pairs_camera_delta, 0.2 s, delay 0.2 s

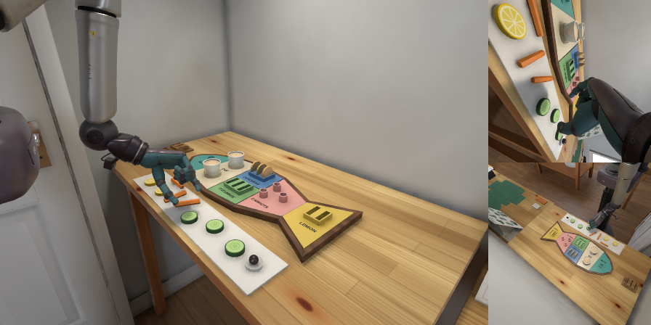R -144 76 661, 55 83 -7, 60 -34 73, 40, tips 15 9 124, 15 84 125, 6 44 74, -10 40 66, -22 39 59. Base. Camera 413, -2 -91 -40

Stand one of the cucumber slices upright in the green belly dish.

position x=-6 y=+20 z=+4 rotation rx=-3.4 ry=+1.0 rz=-4.6 grip=+1 thumb thumb_x=+0 thumb_y=+0 thumb_z=+0 index index_x=+0 index_y=+0 index_z=+0 middle middle_x=+0 middle_y=+0 middle_z=+1 ring ring_x=+0 ring_y=+0 ring_z=+1 little little_x=+0 little_y=+0 little_z=+0 | base forward=+0 left=+0 turn_left=+0.0
